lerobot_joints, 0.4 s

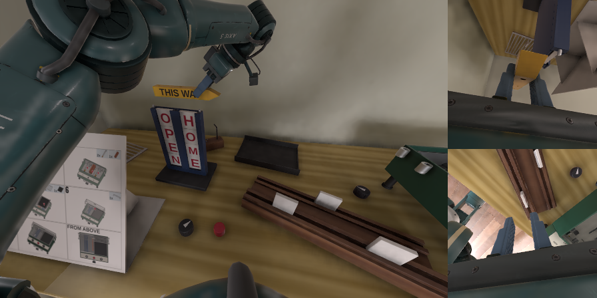R joints -8 126 46 106 -43 107 -11, 310 -292 1105, -1 0 -100, 80 -60 -1, 26. L joints 126 -11 -130 41 -75 112 110, 566 118 1067, 12 70 -71, -98 17 0, 23. Torso joints 245. Base. Head 5 36. Camera 117 8 1188, 81 7 -59, 9 -100 0
{"right_j1.pos": -8.2, "right_j2.pos": 126.2, "right_j3.pos": 46.3, "right_j4.pos": 106.3, "right_j5.pos": -42.8, "right_j6.pos": 107.2, "right_j7.pos": -11.5, "right_grip.pos": 23, "left_j1.pos": 125.9, "left_j2.pos": -11.1, "left_j3.pos": -130.4, "left_j4.pos": 40.8, "left_j5.pos": -74.6, "left_j6.pos": 111.8, "left_j7.pos": 110.2, "left_grip.pos": 21, "t1.pos": 244.7, "forward.pos": 0.0, "left.pos": 0.0, "turn_left.pos": 0.0, "pan.pos": 5.0, "tilt.pos": 36.0}

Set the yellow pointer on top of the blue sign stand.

{"right_j1.pos": -8.2, "right_j2.pos": 126.2, "right_j3.pos": 46.3, "right_j4.pos": 106.3, "right_j5.pos": -42.8, "right_j6.pos": 107.2, "right_j7.pos": -11.4, "right_grip.pos": 23, "left_j1.pos": 131.6, "left_j2.pos": -5.2, "left_j3.pos": -127.9, "left_j4.pos": 57.2, "left_j5.pos": -72.0, "left_j6.pos": 111.0, "left_j7.pos": 119.3, "left_grip.pos": 0, "t1.pos": 244.7, "forward.pos": -0.1, "left.pos": 0.2, "turn_left.pos": 0.0, "pan.pos": 5.0, "tilt.pos": 36.0}
